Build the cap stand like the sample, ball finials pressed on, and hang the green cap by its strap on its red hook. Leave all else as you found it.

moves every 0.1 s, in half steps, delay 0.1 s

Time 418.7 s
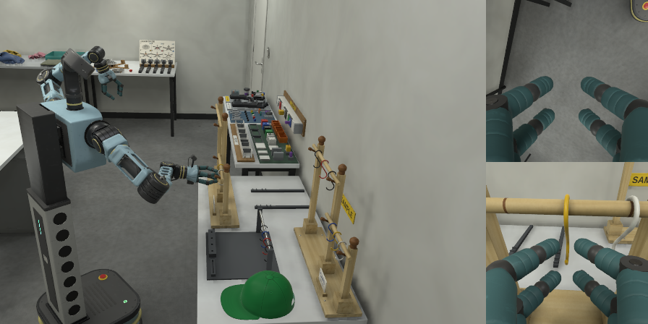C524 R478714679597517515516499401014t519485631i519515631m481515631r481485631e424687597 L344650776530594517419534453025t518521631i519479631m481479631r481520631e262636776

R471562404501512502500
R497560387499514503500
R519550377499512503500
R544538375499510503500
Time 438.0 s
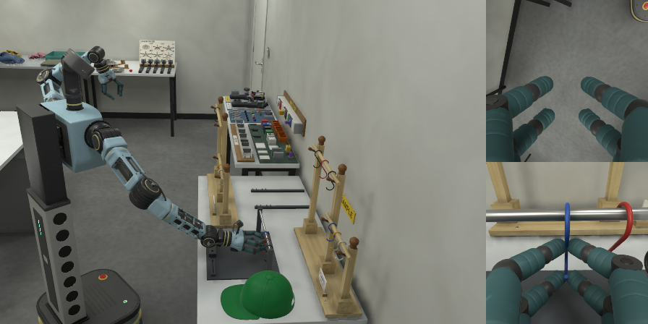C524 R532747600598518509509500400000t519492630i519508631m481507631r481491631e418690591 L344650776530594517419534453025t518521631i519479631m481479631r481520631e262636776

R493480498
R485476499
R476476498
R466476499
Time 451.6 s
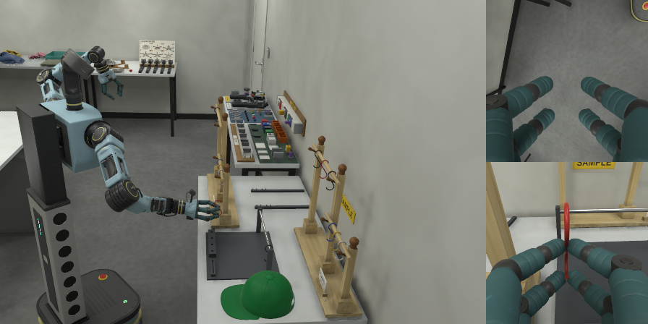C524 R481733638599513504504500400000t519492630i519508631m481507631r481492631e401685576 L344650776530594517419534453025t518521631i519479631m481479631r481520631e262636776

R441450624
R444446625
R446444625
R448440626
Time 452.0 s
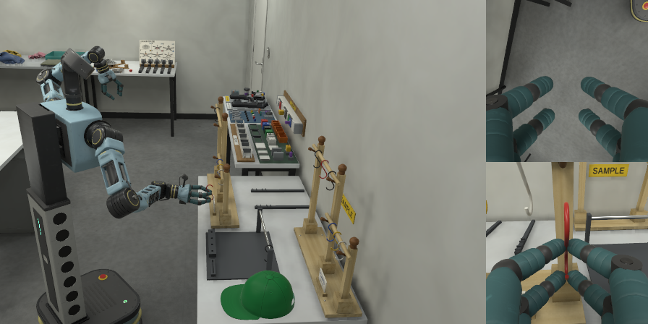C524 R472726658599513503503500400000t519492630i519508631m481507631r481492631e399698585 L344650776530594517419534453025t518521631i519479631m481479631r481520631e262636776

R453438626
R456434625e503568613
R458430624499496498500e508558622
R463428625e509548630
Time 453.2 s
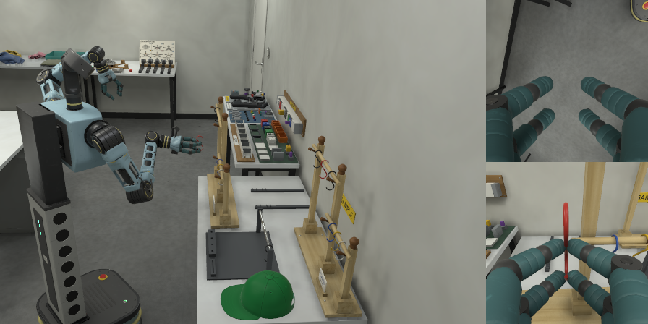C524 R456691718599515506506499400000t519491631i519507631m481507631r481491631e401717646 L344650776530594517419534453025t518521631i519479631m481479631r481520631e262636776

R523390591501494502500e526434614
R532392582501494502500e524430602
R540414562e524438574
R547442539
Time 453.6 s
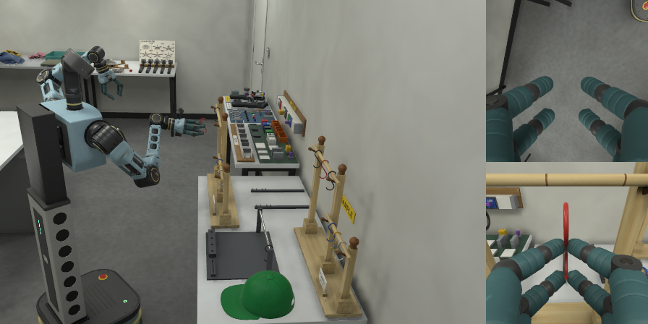C524 R460675734598517508508499400000t519491631i519507631m481507631r481491631e405707665 L344650776530594517419535453025t518521631i519479631m481479631r481520631e262636776

R536470519
R521486505502498499500
hold
R501496497
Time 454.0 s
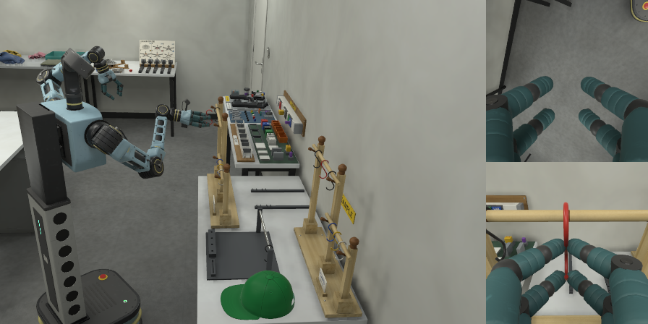C524 R466668739598517509510499400000t519491631i519507631m481507631r481491631e407701671 L344650776530594517419534453025t518521631i519479631m481479631r481520631e262636776

hold
R501498497
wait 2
R502500495
hold
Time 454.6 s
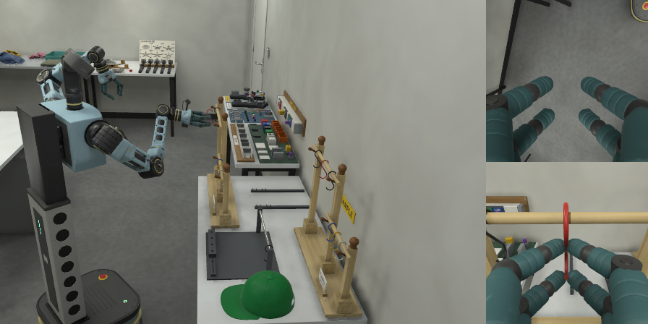C524 R466667739598517510510499401000t519491631i519507631m481507631r481491631e407701671 L344650776530594517419534453025t518521631i519479631m481479631r481520631e262636776

hold
hold
R514498497
R527498499
R538500500501502502500
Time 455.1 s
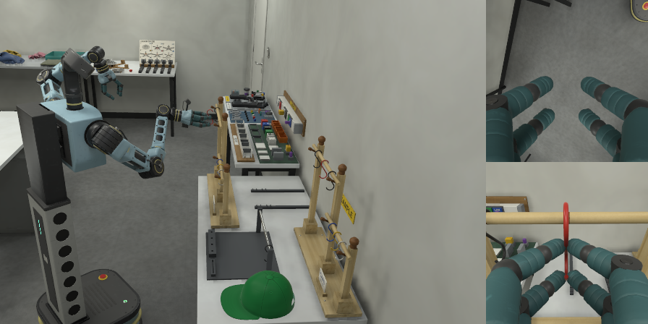C524 R467668739598517510510499401000t519491631i519507631m481507631r481491631e408701670 L344650776530594517419534453025t518521631i519479631m481479631r481520631e262636776

R540504499
R534510501
R529516498500500500500
R521518499
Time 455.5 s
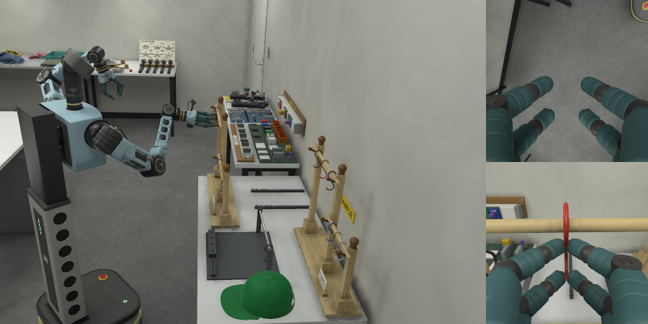C524 R473668739598518509509499400000t519491631i519507631m481507631r481491631e409700671 L344650776530594517419534453025t518521631i519479631m481479631r481520631e262636776

R514518497
R508514497
hold
hold
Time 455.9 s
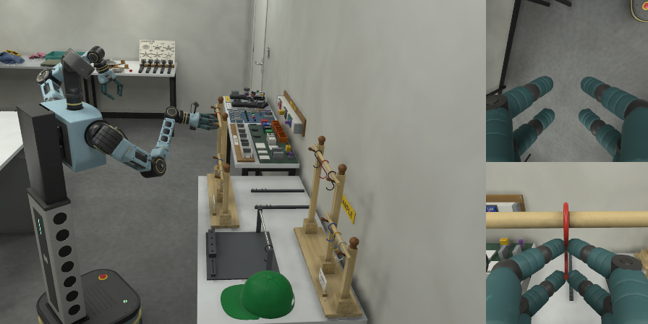C524 R476671740598518509509499400000t519491631i519507631m481507631r481491631e410700670 L344650776530594517419534453025t518521631i519479631m481479631r481520631e262636776

hold
hold
hold
hold
hold
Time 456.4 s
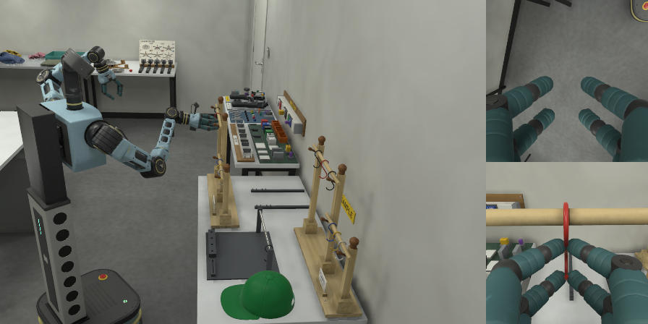C524 R476672740598518509509499400000t519491631i519507631m481507631r481491631e410701670 L344650776530594517419534453025t518521631i519479631m481479631r481520631e262636776

R499498496
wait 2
Rt500502499i500496498m500496498r500504498
R497498497t500501500i500501500m500499500r500499500
Rt500498500i500502500m500502500r500498500
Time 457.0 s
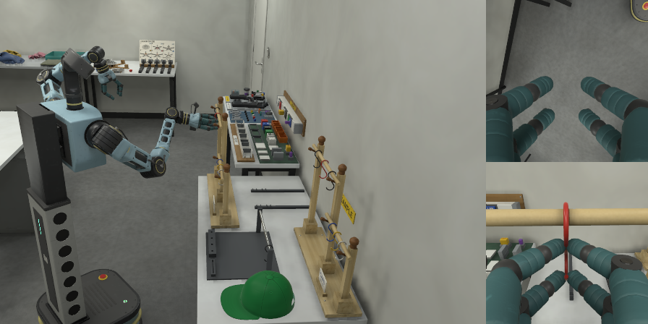C524 R476672740598518509509499400000t519491631i519507631m481507631r481491631e410701670 L344650776530594517419534453025t518521631i519479631m481479631r481520631e262636776

R492500496t500496500i500504500m500504500r500496500
R477500493t500493500i500507500m500509500r500494500
R457504487t500495500i500506500r500495500
R445514468500502500500m500505500r500497500e485526480
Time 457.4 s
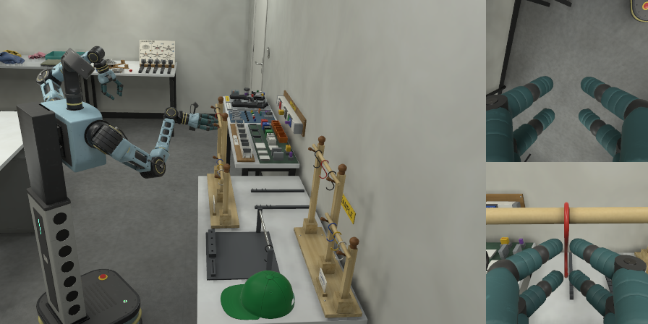C524 R475672740598518509509499400006t519488631i519510631m481510632r481488631e409701670 L344650776530594517419534453025t518521631i519479631m481479631r481520631e262636776

R444526443502504499500e484540459
R457540411502508499500e485550433
R472552387504510499500e485556412
R482560375504514499500e486554397
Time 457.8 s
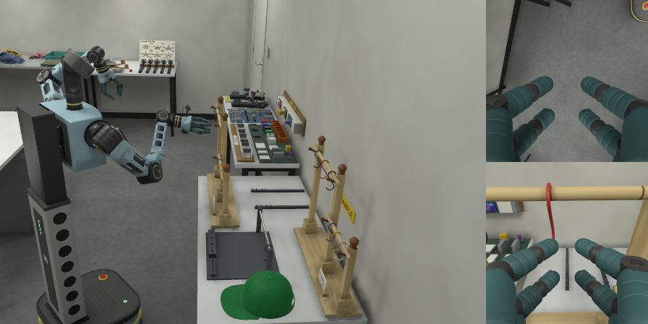C524 R466675732598517508508500400015t519484631i519515631m481516632r481484631e406707664 L344650776530594517419534453025t518521631i519479631m481479631r481520631e262636776

R489564370504514499500
R493566369502516499500
R497566370503516501500
R501566368503516501500
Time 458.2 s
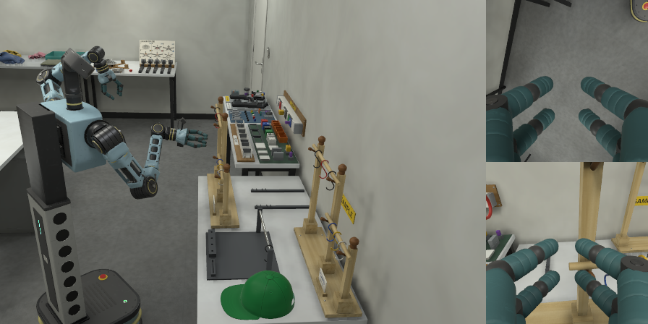C524 R463685712599516502502502400015t519484631i519516631m481516632r481484631e403716646 L344650776530594517419534453025t518521631i519479631m481479631r481520631e262636776

R506566369503516501500
R510566370502518499500e477502377
R513566371502518499500e477492379
R517566371502518499500
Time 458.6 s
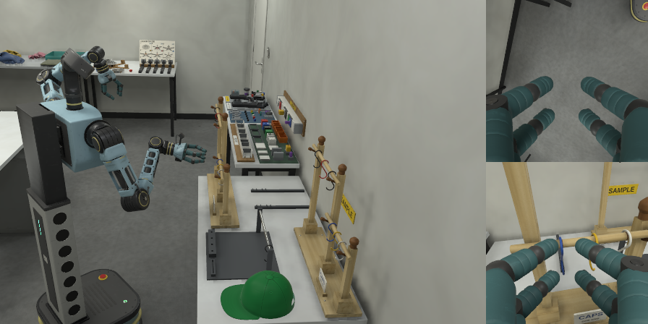C524 R464696691598517494494503400015t519484631i519516631m481516632r481484631e398719625 L344650776530594517419534453025t518521631i519479631m481479631r481520631e262636776

R521566372503516501500
R528564372501516502500
R532564373500516500500
R539562374500516500500e477458409
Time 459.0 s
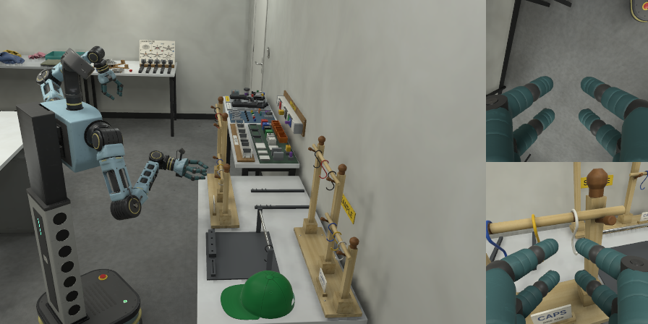C524 R467707670598517486485505401015t519484631i519516631m481516632r481484631e394715606 L344650776530594517419534453025t518521631i519479631m481479631r481520631e262636776

R542562376500514500500e480454418
R548560376501514502500e482454428
R551558377501514502500e483456438
R555556377500512500500
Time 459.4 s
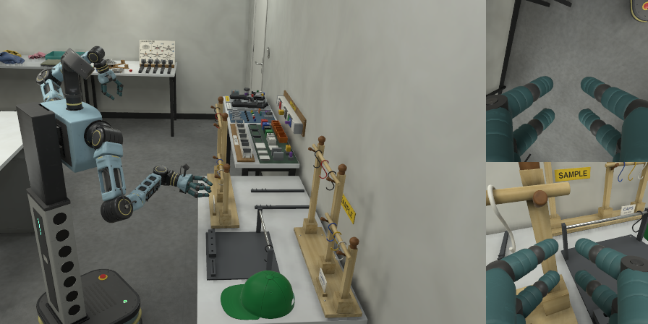C524 R473718650596517479478505403015t519484631i519516631m481516632r481484631e390708591 L344650776530594517419534453025t518521631i519479631m481479631r481520631e262636776

R559554378498510501500
R564552379498508501500
R566550378498508501500e500468470
R568548379e507472477
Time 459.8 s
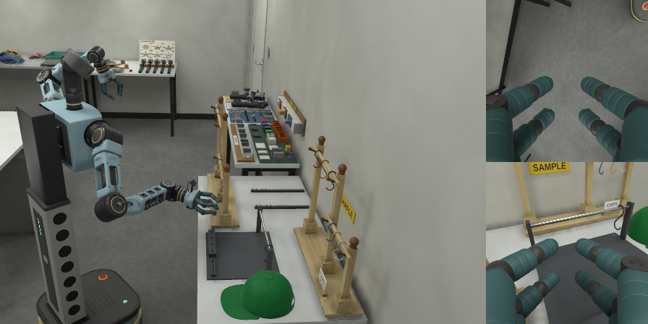C524 R483727630595518474472504404015t519484631i519516631m481516632r481484631e387702584 L344650776530594517419534453025t518521631i519479631m481479631r481520631e262636776

R573544380498506501500e514474480
R575542381e519480487
R578540382499504503500e525482493
R578538382498502501500e531486498
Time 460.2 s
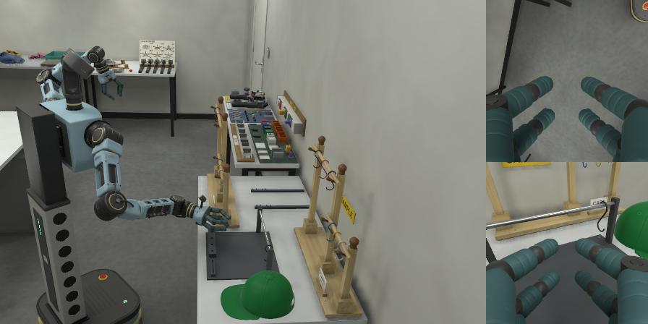C524 R494735611594517471470503405015t519484631i519516631m481516632r481484631e389697580 L344650776530594517419534453025t518521631i519479631m481479631r481520631e262636776

R580536383496500501500e537488504
R582534383e543492508
R584532387498498501500e551496518
R588528400499498503500
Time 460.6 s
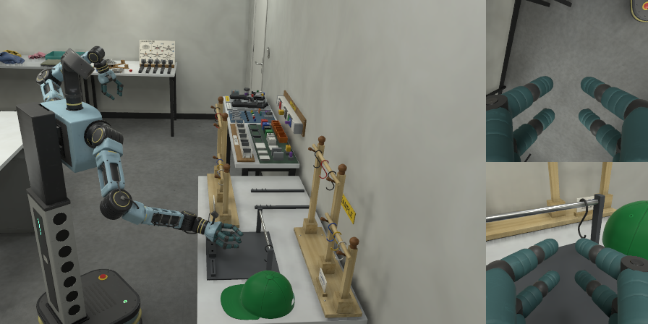C524 R508741592594517470470501405015t519484631i519516631m481516632r481484631e395695580 L344650776530594517419535453025t518521631i519479631m481479631r481520631e262636776

R593522421499498503500
R591518452
R583516478
R570512495
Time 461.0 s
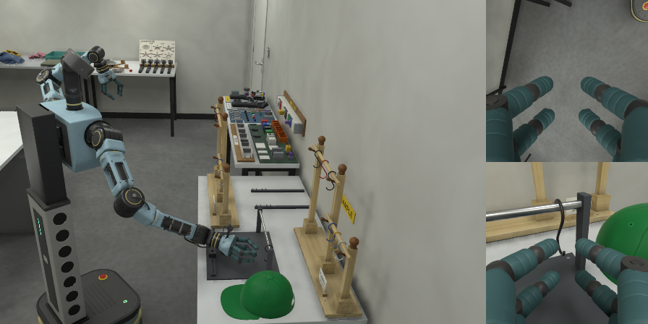C524 R523746578594517472471500404015t519484631i519516631m481516632r481484631e406697587 L344650776530594517419535453025t518521631i519479631m481479631r481520631e262636776

R555506500
R534502501
hold
hold
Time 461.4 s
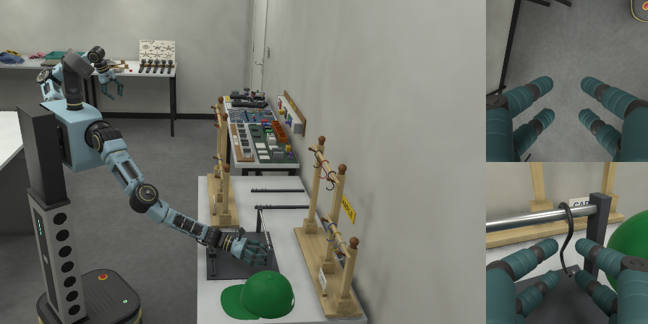C524 R533747578594517472471500404015t519484631i519516631m481516632r481484631e416698598 L345650776530594517419534453025t518521631i519479631m481479631r481520631e262636776

hold
hold
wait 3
R496498501
R497498503
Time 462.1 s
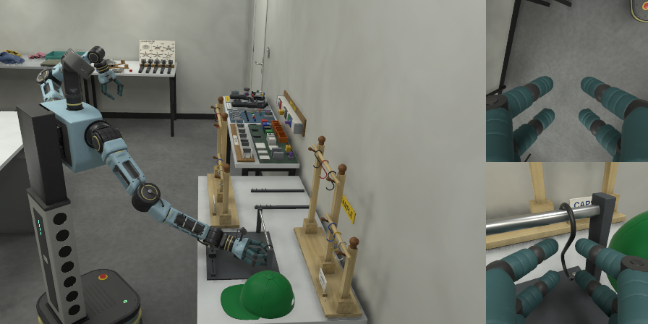C524 R534748578594518471471500404015t519484631i519516631m481516632r481484631e417698599 L344650776530594517419534453025t518521631i519479631m481479631r481520631e262636776

hold
R498498501
hold
hold
R497496499t500504500i500495500m500494499r500505500
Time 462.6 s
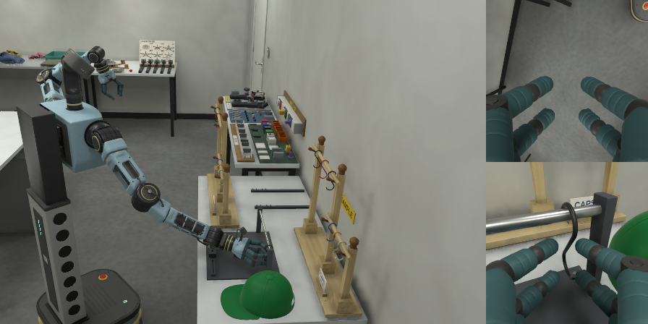C524 R534748578594518471471500404015t519484631i519516631m481516632r481484631e417698599 L344650776530594517419534453025t518521631i519479631m481479631r481520631e262636776

R497496497
Rt500504500i500495500m500494500r500505500
Rt500504500i500495500m500495500r500505500
Rt500504500i500495500m500495500r500505500
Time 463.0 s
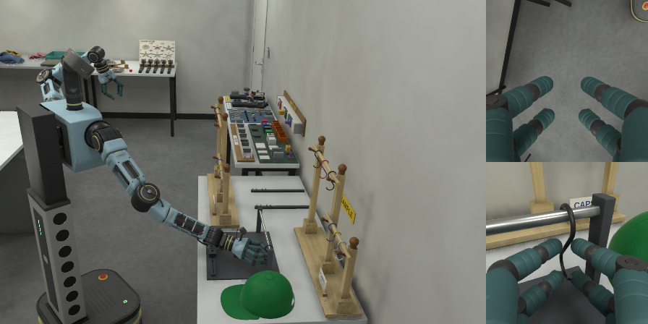C524 R534747578594518472471500404006t519488631i519511631m481510631r481489631e416698599 L344650776530594517419534453025t518521631i519479631m481479631r481520631e262636776

Rt500504500i500495500m500495500r500505500
Ri500497500m500499500r500501500
Rt500502498i500495497m500495497r500506497
Rt500505497i500491495m500491495r500510495
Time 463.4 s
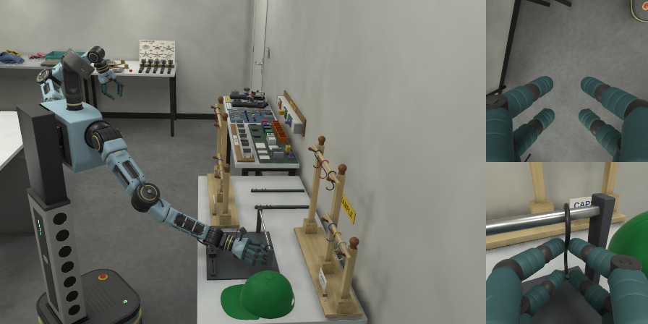C524 R534747578594518471471500404001t519491631i519508632m481509632r481491632e416698598 L344650776530594517419534453025t518521631i519479631m481479631r481520631e262636776

Ri500492496
Rr500508496
hold
hold
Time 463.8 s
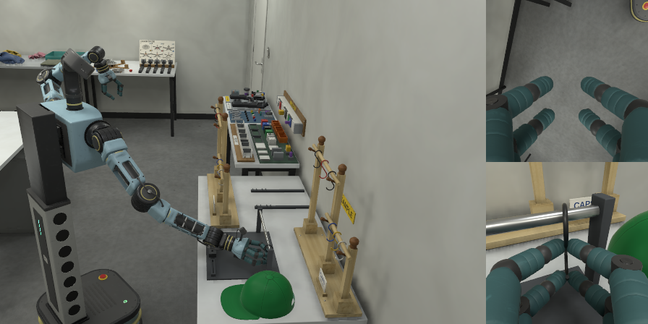C524 R534747578594518471471500404000t519491630i519507631m481508631r481492631e416698598 L344650776530594517419534453025t518521631i519479631m481479631r481520631e262636776

Rm500492497
hold
hold
R498492501
R496486501
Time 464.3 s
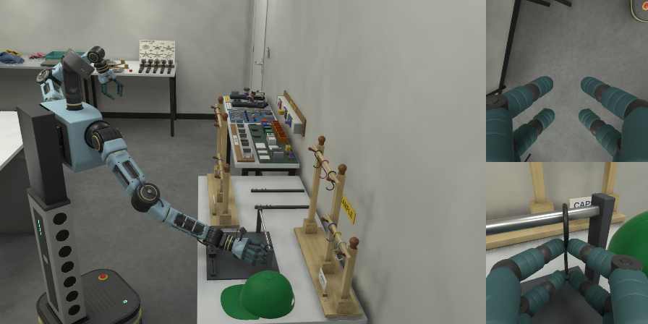C524 R534747578594518471471500404000t519491630i519507631m481508631r481492631e416698598 L344650776530594517419534453025t518521631i519479631m481479631r481520631e262636776

R491480499
R485476499
R474474498
R466476499
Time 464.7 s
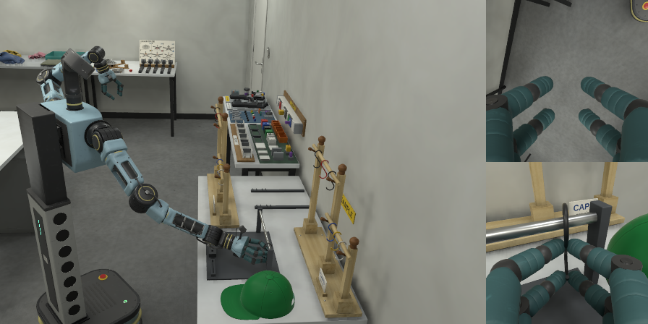C524 R533745578594518471471500404000t519491630i519507631m481508631r481492631e414698596 L345650776530594517419534453025t518521631i519479631m481479631r481520631e262636776

R450480502
R436486510499498498500
R422484537499498496500e439486447
R413482568498496494500e438490454
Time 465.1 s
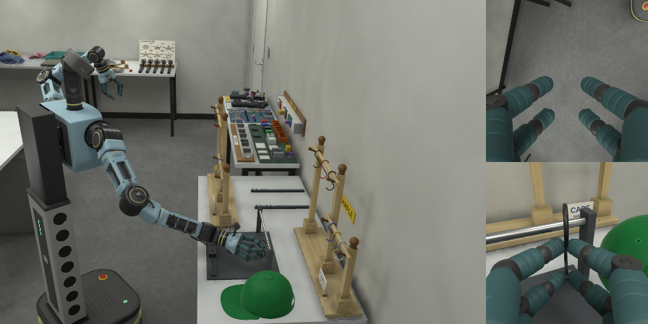C524 R526742578594518472471500404000t519491630i519507631m481508631r481492631e407696587 L345650776530594517419534453025t518521631i519479631m481479631r481520631e262636776

R409476593496494493500e439494464
R407476604496494493500e443502475
R408476608496494493500e447506482
R408476608498494494500e452510491
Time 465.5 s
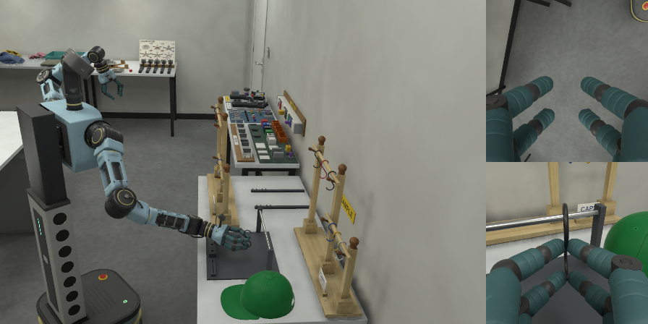C524 R514739589595515473473499404000t519491630i519507631m481508631r481492631e397695581 L344650776530594517419534453025t518521631i519479631m481479631r481520631e262636776

R409476610498492494500e456514496
R411476611498492494500e463518502
R414476612498492494500e469522509
R415474614498492494500e475524515
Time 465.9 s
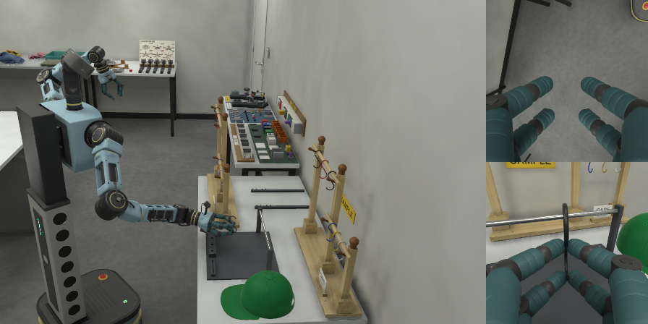C524 R497735609597512477477498403000t519491630i519507631m481508631r481492631e389697579 L344650776530594517419534453025t518521631i519479631m481479631r481520631e262636776

R417472615496492495500e479528520
R420472617497492497500e486532526
R424468617499492496500e490534531
R428464618499490496500e494538538
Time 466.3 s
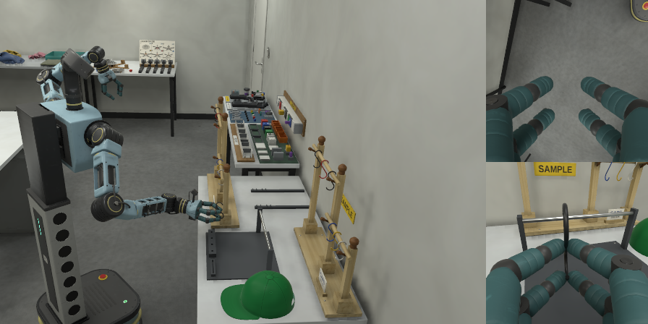C524 R483731628598510481481497402000t519491630i519507631m481508631r481492631e385701582 L344650776530594517419534453025t518521631i519479631m481479631r481520631e262636776

R434458620499490496500e499540545
R438454621499490498500e503544552
R444446621499490498500
R451440621500488500500
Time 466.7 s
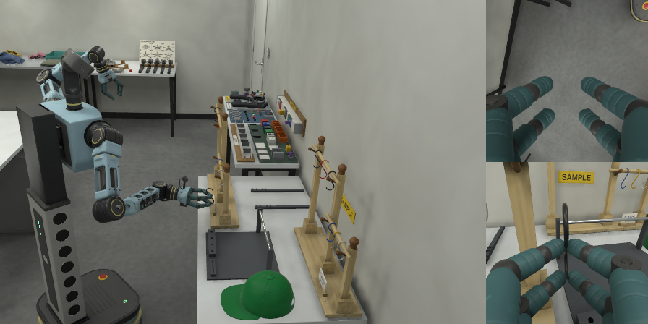C524 R472725648598509485485496401000t519491630i519507631m481508631r481492631e385707589 L344650776530594517419534453025t518521631i519479631m481479631r481520631e262636776

R459432620500488500500
R465424618501486502500
R472416615501486502500
R478412613503486501500
